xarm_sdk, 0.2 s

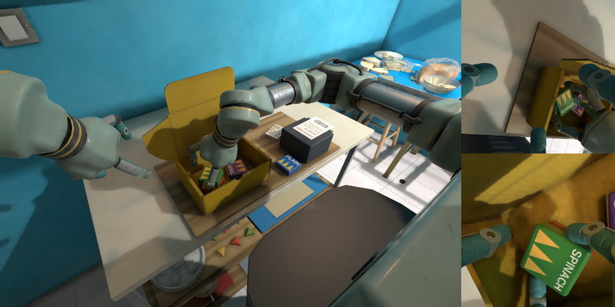R 494 47 65, 36 21 -91, -78 -46 -42, 60, tips 0 -37 147, 33 19 147, -33 19 147. L 492 221 208, 47 -33 -82, 67 -46 58, 86, tips 0 51 147, 44 -25 147, -44 -25 147. Base. Camera 110 213 503, 62 -40 -67, -56 -83 -3
right.set_servo_cartesian([494.4, 46.7, 64.7, -155.1, 0.0, -59.4])
right.set_gripper_position(357)
right.move_thumb(0.0, -37.2, 146.7)
right.move_index(33.2, 18.7, 146.8)
right.move_middle(-33.3, 18.9, 146.8)
left.set_servo_cartesian([491.8, 221.1, 208.0, 144.9, -0.1, 55.4])
left.set_gripper_position(514)
left.move_thumb(0.0, 50.5, 146.7)
left.move_index(44.3, -25.4, 146.8)
left.move_middle(-44.4, -25.4, 146.9)
base.move(0.0, 0.0, 0.0)

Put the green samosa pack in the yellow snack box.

right.set_servo_cartesian([494.6, 46.8, 64.9, -155.1, -0.1, -59.4])
right.set_gripper_position(268)
right.move_thumb(0.0, -39.2, 146.7)
right.move_index(17.8, 16.4, 142.8)
right.move_middle(-17.3, 17.5, 142.3)
left.set_servo_cartesian([492.0, 221.1, 207.9, 144.9, 0.0, 55.4])
left.set_gripper_position(515)
left.move_thumb(0.0, 50.1, 147.0)
left.move_index(44.7, -25.7, 146.7)
left.move_middle(-43.9, -25.1, 147.1)
